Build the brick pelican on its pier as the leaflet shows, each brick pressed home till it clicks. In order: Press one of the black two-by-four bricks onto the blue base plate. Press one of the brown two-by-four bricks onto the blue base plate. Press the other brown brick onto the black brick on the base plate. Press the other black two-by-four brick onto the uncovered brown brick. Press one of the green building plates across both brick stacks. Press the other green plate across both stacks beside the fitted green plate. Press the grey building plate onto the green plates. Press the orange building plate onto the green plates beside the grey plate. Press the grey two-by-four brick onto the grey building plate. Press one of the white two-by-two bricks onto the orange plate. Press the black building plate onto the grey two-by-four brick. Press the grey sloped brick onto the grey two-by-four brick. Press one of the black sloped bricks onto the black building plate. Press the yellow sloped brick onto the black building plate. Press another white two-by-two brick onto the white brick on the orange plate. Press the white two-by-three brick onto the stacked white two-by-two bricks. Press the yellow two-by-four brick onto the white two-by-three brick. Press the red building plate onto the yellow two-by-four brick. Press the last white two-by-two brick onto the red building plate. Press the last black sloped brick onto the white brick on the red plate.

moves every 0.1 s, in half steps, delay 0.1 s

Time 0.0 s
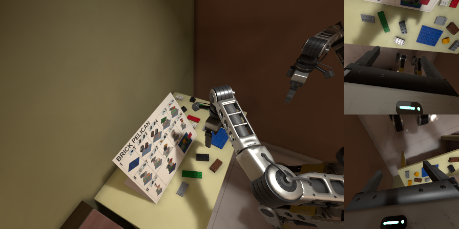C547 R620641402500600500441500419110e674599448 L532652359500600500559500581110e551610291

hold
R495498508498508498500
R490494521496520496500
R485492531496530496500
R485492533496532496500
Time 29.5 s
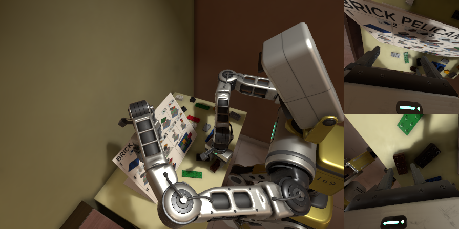C547 R536701353500600500429500570051e554633422 L467652347500600500549500587110e494610281

R500532498
R502524498
R502514500
R500506500
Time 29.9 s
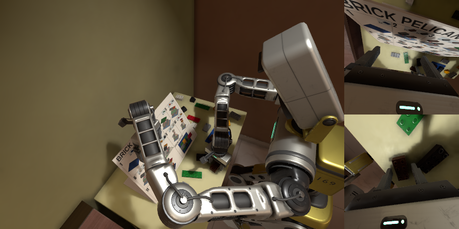C547 R537707353501600501429500570051e554636421 L467652347500600500549500587110e494610281

hold
hold
R500500500500500502460
R500500500500500502460
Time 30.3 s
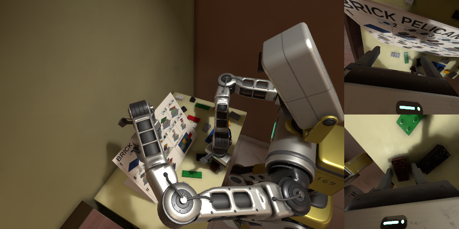C547 R537708353500600500429500570051e554637421 L467652347500600500549500587110e494610281

R500500500500500500460
R500500500500500500490
R500500500500500500490
R500500500500500500490
hold
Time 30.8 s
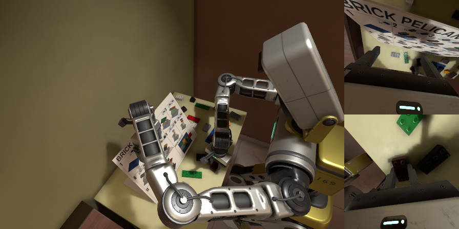C547 R536708353500600500429500570030e554637421 L467652347500600500549500587110e494610281

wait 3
R500486500500504500500
R502470504500510500500
R506454521500526500500
R512448541500542500500
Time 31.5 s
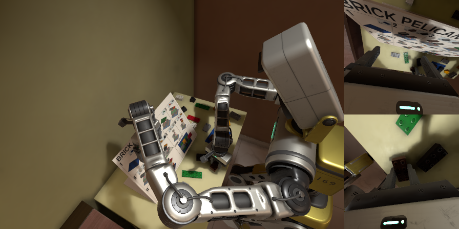C547 R537705353500600500431500572030e554635422 L467652347500600500549500587110e494610281

R518454562500554500500
R523468577500562498500e551474571
R524484581500566498500
R524492581500566500500
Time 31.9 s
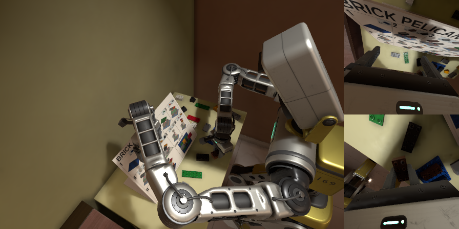C547 R540696365500600500462500593030e561630434 L467652347500600500549500587110e494610281

R526496581500564500500
R524500581500564500500
R524502583502566498500
R524504583502564498500
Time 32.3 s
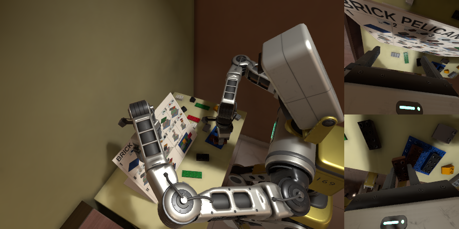C547 R545695383499600499509501600030e576629447 L467652347500600500549500587110e494610281

R525508579500558500500
R523512571500550500500e577502535
R515516550500536500500e552500521
R507516529502522500500
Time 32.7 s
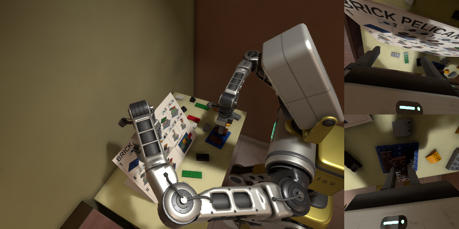C547 R550696399500600500550500586030e593630457 L467652347500600500550500587110e494610281

R503510512
hold
R500500500 L500500500
hold
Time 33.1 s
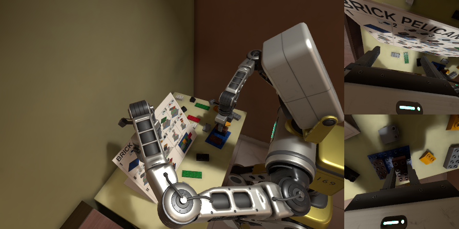C547 R551698403500600500559500581030e597630458 L467652347500600500549500587110e494610281

hold
R500506500
R500512500
R500514500
R500510498
R500506500
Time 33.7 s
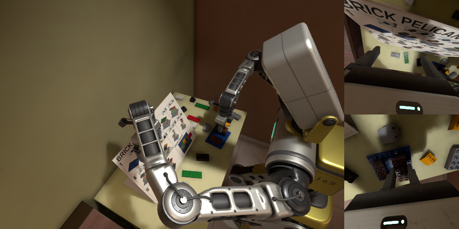C547 R551700403500600500558500581030e596631458 L467652347500600500549500587110e494610281

hold
hold
R500510500
R500516500
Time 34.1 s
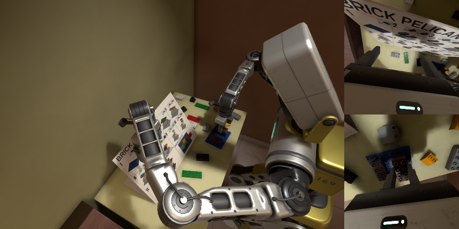C547 R551701403500600500558500581030e596631458 L467652347500600500549500587110e494610281

R500524500
R500526500500500498500
R500530500500500498500
R502534500500500496500
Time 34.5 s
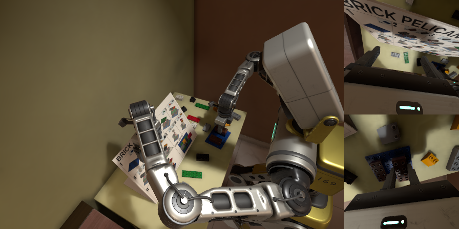C547 R551702403500600500558500581030e596632458 L467652347500600500550500587110e494610281

R502534502500500500500
R504532502500500504500
R504518502
R504506502500500500500
R502502500
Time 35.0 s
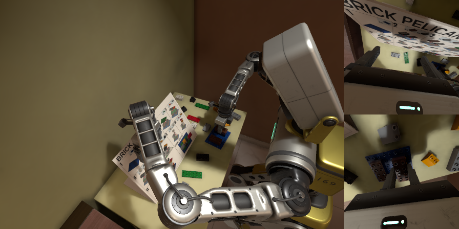C547 R551702403499600500558500581030e596632458 L467653347500600500549500587110e494610281

R502502500
hold
hold
R502502500500500498510
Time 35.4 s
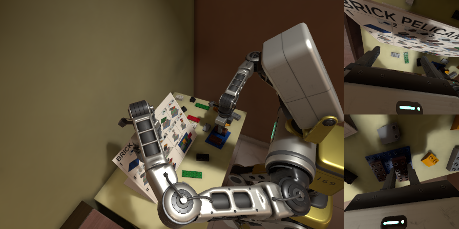C547 R551702403499600501558500581030e596632458 L467652347500600500549500587110e494610281

R502502500500500498509
R500498500
R500484500
R498470500
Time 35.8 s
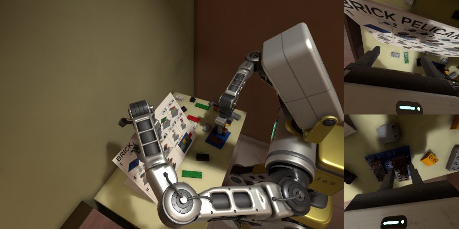C547 R552701403500600501558499581039e596632458 L467652347500600500549500587110e494610281

R491454491500496500500
R482446478500488500500
R464452454500480500500e442470476
R446466433500474500512e413478460
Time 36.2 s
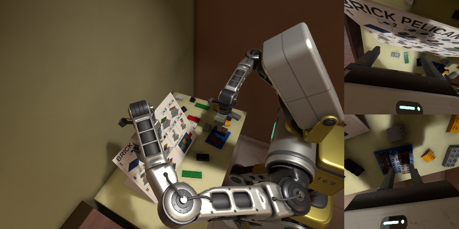C547 R549692400500600501553500585039e594628457 L467652347500600500549500587110e494610281

R434484417498468500500e401486444
R432502411498466500500
R430516411500466500500
R434528415500466500500
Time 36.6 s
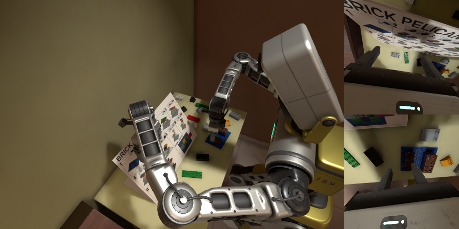C547 R535689382500600500533500595051e574625446 L467652347500600500549500587110e494610281

R441540426500470502500
R452544439498476502500
R466538459498484502500
R480526476500490500500
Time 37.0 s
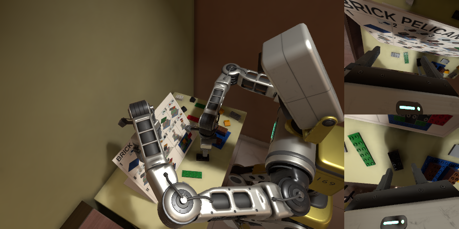C547 R524697367501600500513500599051e559630431 L467652347500600500549500587110e494610281

R491514491
hold
R500502500
R500500500
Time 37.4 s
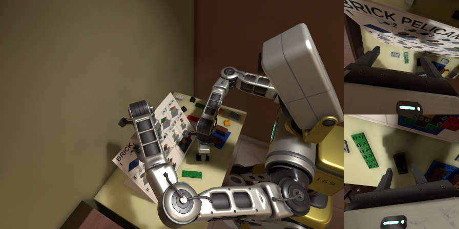C547 R522700365501600500510500600051e557632427 L467652347500600500549500587110e494610281

R500502500
R500514500
R500528500
R500534500
R498532500500500502500
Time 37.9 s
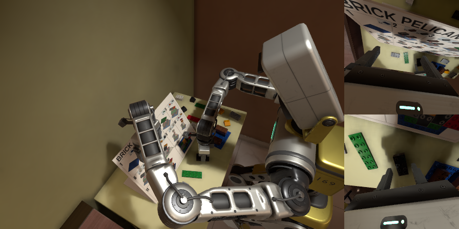C547 R522702365501600500510500600051e557634427 L467652347500600500549500587110e494610281

R500524500
R500514500
hold
hold
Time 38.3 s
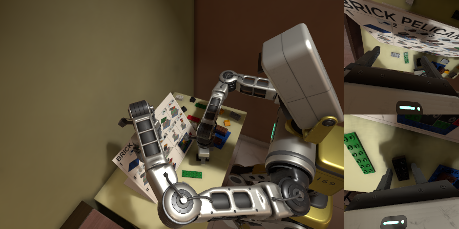C547 R522708365500600500510500600051e556637426 L467652347500600500549500587110e494610281

R500500500500500500460
R500500500500500500460
R500500500500500500464
hold
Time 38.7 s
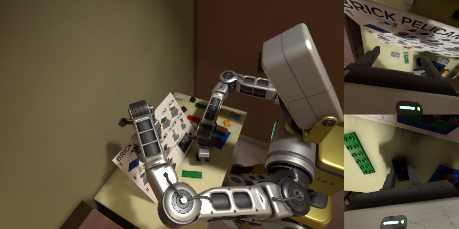C547 R522708365500600500510500600030e556637426 L467652347500600500549500587110e494610281

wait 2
R502486500500504500500
R505468507500508500500
R520452524500518500500
R536444546500530500500
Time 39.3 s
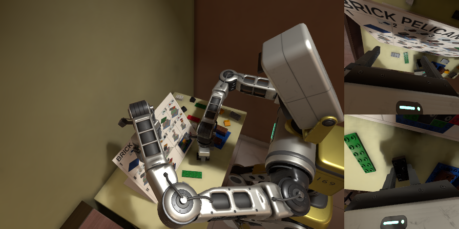C547 R522705366500600500513500599030e557635427 L467652347500600500549500587110e494610281

R554448565500542500500
R563458576500548500500
R563474576500546498500
R556488570500538498500e569486555
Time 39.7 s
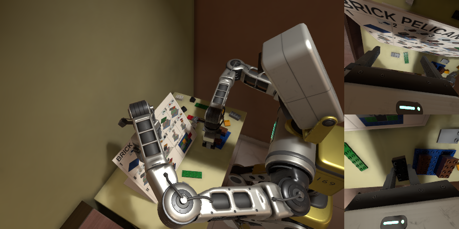C547 R532694378499600500540500592030e568629441 L467652347500600500549500587110e494610281

R541500550500526498500
R527506531500514500500
R513506515500506500500
hold
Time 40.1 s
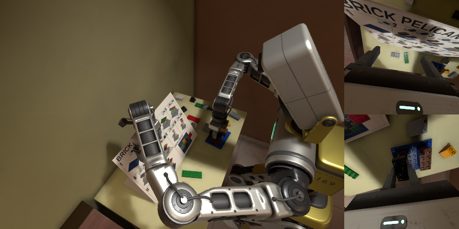C547 R542693389499600500557500582030e580628450 L467652347500600500549500587110e494610281

hold
hold
R498512498
R500522498
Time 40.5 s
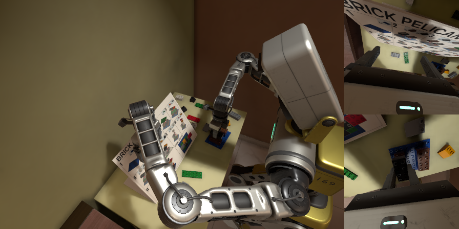C547 R542694390499600500558500581030e581628450 L467652347500600500549500587110e494610281

R500530498
R500528500
R500522500
R500514500
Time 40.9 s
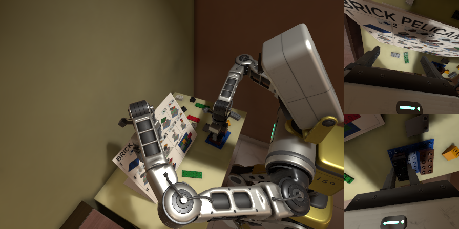C547 R542699390500600500558500581030e580631450 L467652347500600500549500587110e494610281

hold
R500504502
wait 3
R500504504
hold
hold
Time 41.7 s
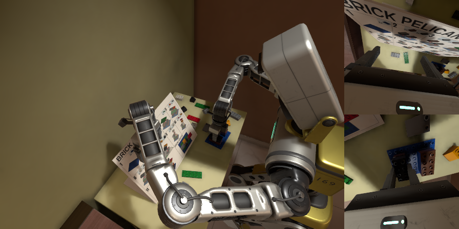C547 R542700390499600500558500581030e580632450 L467652347500600500549500587110e494610281

hold
R500500502
R500496502
R500496502500498500500
hold
R500504500
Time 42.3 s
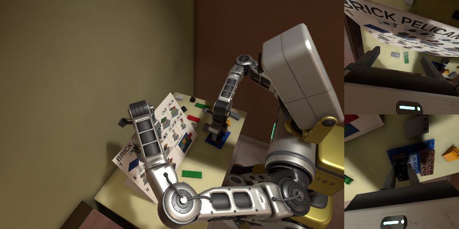C547 R542700390499600500558500582030e580631450 L467652347500600500549500587110e494610281

R498506500
hold
R500502500
hold
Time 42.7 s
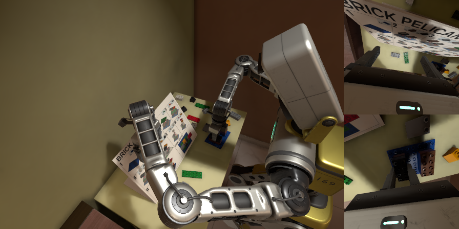C547 R542701390499600500557500582030e580632450 L467652347500600500549500587110e494610281

hold
R500510500
R500516500
R500522500500500498500
R500526500
R500530500500500496500
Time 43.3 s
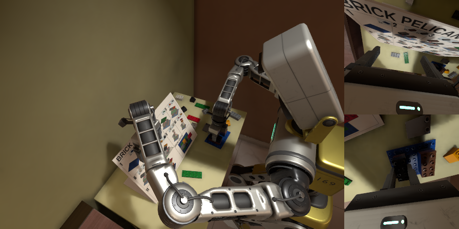C547 R542701390500600500557500582030e580632450 L467652347500600500549500587110e494610281

R502532500
R504534502500500500500
R504532502500500504500
R504518502
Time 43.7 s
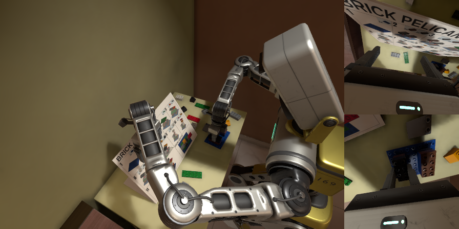C547 R541701390500600500557500582030e579632450 L467652347500600500549500587110e494610281

R504504500500500500500
R504502500500500498500
hold
hold
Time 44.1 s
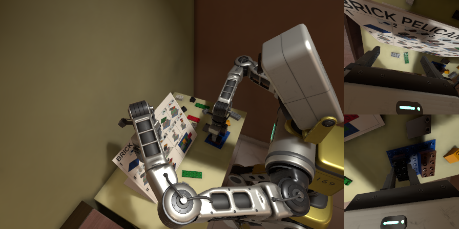C547 R541701390499600500557500582030e580633450 L467653347500600500549500587110e494611281

hold
R500502500500500498510
R500502500500500498509
hold
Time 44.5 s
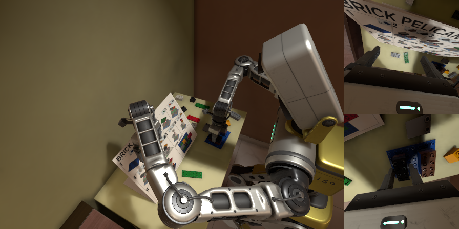C547 R542702390499600500557500582040e580633450 L467652347500600500549500587110e494610281

hold
R500496500
R500486500
R500472502e504478502
R499458512
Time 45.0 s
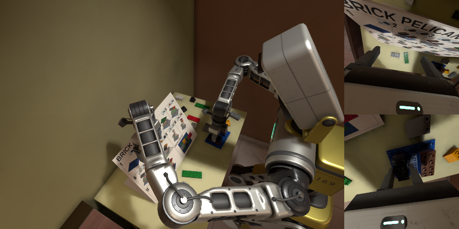C547 R542700390500600500557500582039e580632450 L467652347500600500549500587110e494610281

R496450524
R493456552500498500500
R488466579500496500512
R487480599500496500500
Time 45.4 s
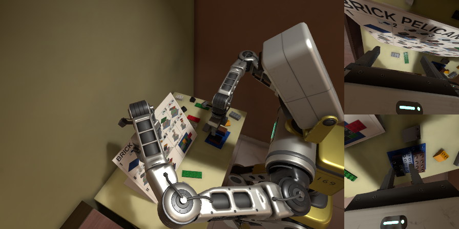C547 R541691396500600500557500582039e584626452 L467652347500600500549500587110e494610281

R486490605500496500500
R486498607500496500500
R486504607500496500500
R486510607500494500500
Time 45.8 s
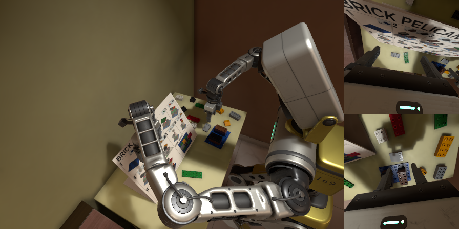C547 R538688417499600500554500584051e597626458 L467652347500600500549500587110e494610281

R486516607e527502507
R486524605500496500500
R484530601502496500500
R487536589502496498500
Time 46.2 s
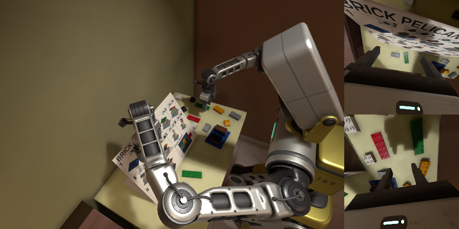C547 R535691440500600499552501586051e604628460 L467652347500600500549500587110e494610281

R489536573502496500500
R493528550
R497518530
R497508514
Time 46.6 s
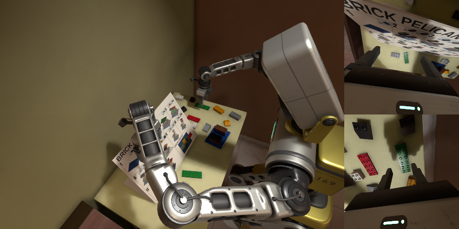C547 R533698456500600500549500587051e604631460 L467652347500600500549500587110e494610281

hold
R500500500
hold
R500502500
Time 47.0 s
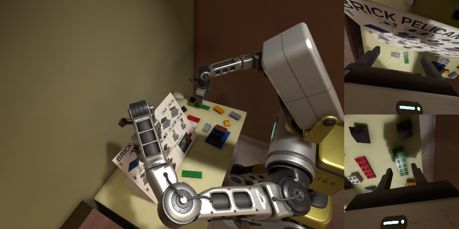C547 R532699458500600500549500587051e603631460 L467652347500600500549500587110e494610281

R500516500
R500530500
R500538500
R498534500500498500500
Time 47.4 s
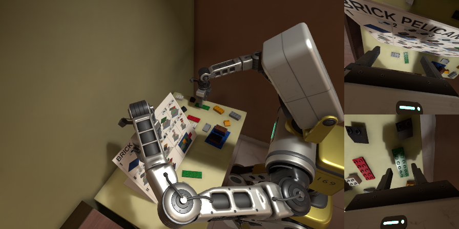C547 R532703458500600500549500587051e603633460 L467652347500600500549500587110e494610281

R500526500
R500518500
R500512500
hold
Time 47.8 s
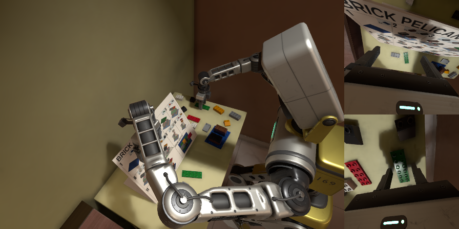C547 R532708458500600500549500587051e602635459 L467652347500600500549500587110e494610281

hold
R500500500500500500460
R500500500500500500460
R500500500500500500460
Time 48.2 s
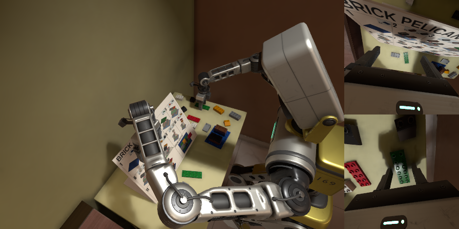C547 R532709458500600500549500587049e602635459 L467652347500600500549500587110e494610281

R500500498500500500490
R500500498500500500490
R500500500500500500490
hold
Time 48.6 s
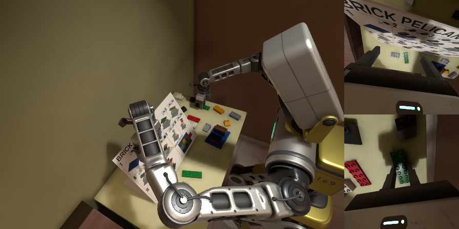C547 R532709458500600500549500587031e602635459 L467652347500600500549500587110e494610281

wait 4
R500484500500496500500
R500466496500490500500
R504442480500474500500
R508430461500456500500
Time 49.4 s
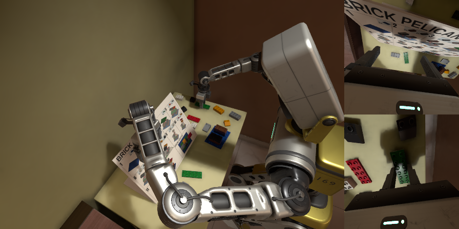C547 R532706457500600500546500589031e603634459 L467652347500600500549500587110e494610281

R512436435498442500500
R514454413498434498500e504476500
R517472403500432498500e492478497
R517484403500432500500
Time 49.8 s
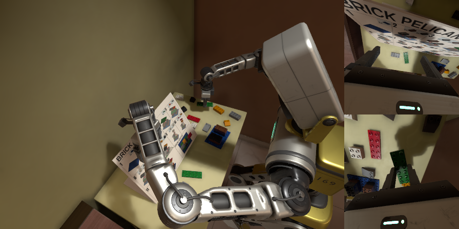C547 R535693445500600500508500600031e605629460 L467652347500600500549500587110e494610281

R517492403498432500500
R517496401498434500500
R520502399500434500500
R518506397500434500500
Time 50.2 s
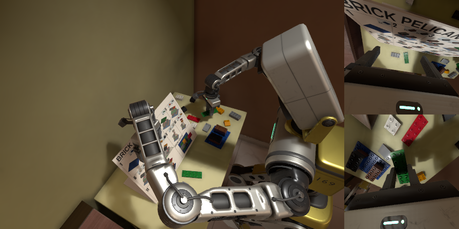C547 R538691424500600500459500591031e601627459 L467652347500600500549500587110e494610281

R517508403498440500500
R514512413498448498500
R512514441498464500500
R505516466500480500500
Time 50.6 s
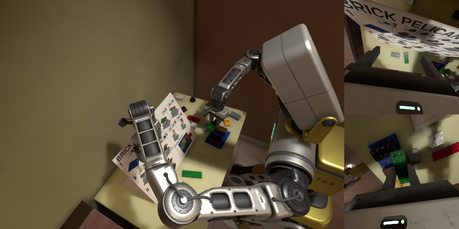C547 R542693403500600500424500565031e591628456 L467652347500600500549500587110e494610281

R503510486500492500500
hold
R500500500
hold
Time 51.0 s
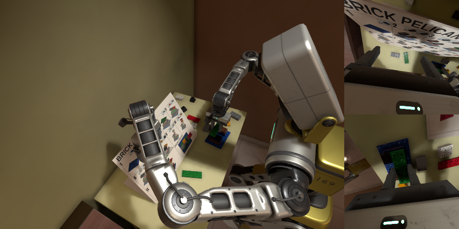C547 R543695399500600500418500557031e588629454 L467652347500600500549500587110e494610281

hold
R498506502
R498512502
R500514500
R500512500
